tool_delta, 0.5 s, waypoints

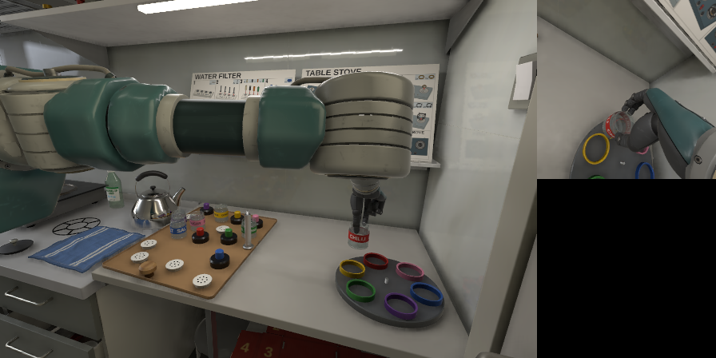R 248 308 653, -1 100 -1, 51 1 86, 42, tips 15 19 124, 24 76 125, 7 77 125, -10 43 56, -22 42 51. Base. Camera 1303, 0 27 96, 100 0 0

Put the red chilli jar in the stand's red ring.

R451527533499499505485t502517497i499492499m500491498r500499500l500500500
